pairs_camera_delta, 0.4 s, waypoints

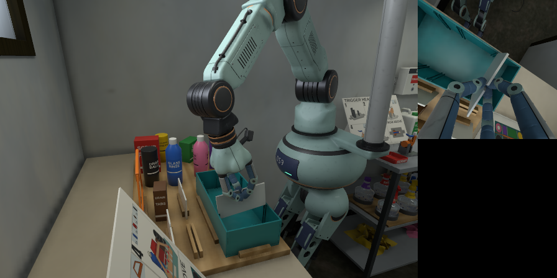R 80 135 573, 31 86 41, 32 31 -89, 0, tips 0 -10 146, 5 4 145, -6 4 145. Base. Camera 455, 0 -94 -33

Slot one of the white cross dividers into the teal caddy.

position x=+5 y=+28 z=+11 rotation rx=-0.3 ry=-1.4 rz=+3.9 grip=+3 thumb thumb_x=+0 thumb_y=+15 thumb_z=-8 index index_x=-16 index_y=-11 index_z=-12 middle middle_x=+16 middle_y=-10 middle_z=-11 | base forward=+0 left=+0 turn_left=+0.0
